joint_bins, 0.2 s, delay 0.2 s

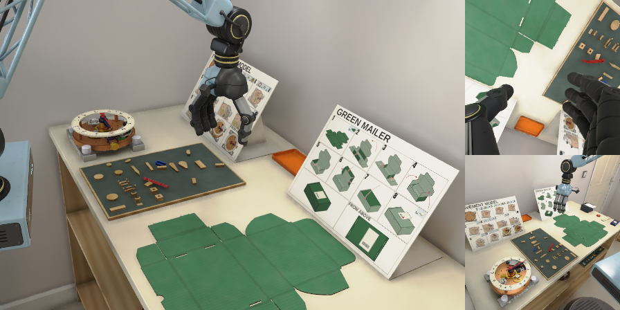R joints 21 23 36 107 -15 56 -106, 653 86 247, -1 1 -100, -61 79 2, 91, tips 0 -64 176, 30 51 178, 0 51 178, -30 51 178. Torso joints 524. Base. Camera 290 -1028 804, 29 83 -47, 95 -31 5

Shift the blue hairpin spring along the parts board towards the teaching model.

125 129 134 131 124 127 116 99 128 132 128 128 122 128 128 122 128 128 122 128 128 128 128 128
